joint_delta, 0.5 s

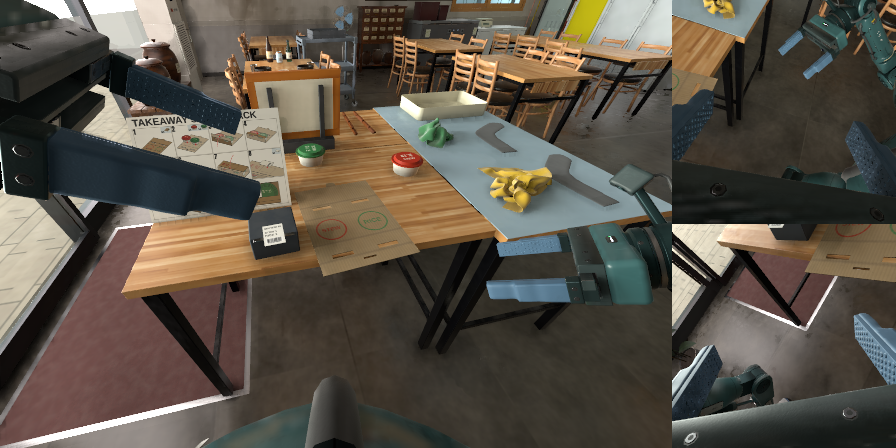R joints -4 51 27 135 -79 81 -11, 348 -229 245, 37 75 -55, 79 -57 -24, 110. L joints 77 44 -19 138 -74 82 27, 280 71 448, 29 -82 -49, -94 -33 0, 110. Torso joints 387. Base. Head 0 41. Camera 114 0 523, 76 0 -65, 0 -100 0

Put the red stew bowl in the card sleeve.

R501500498497500500498500 L500498497498497500499500 B511492519
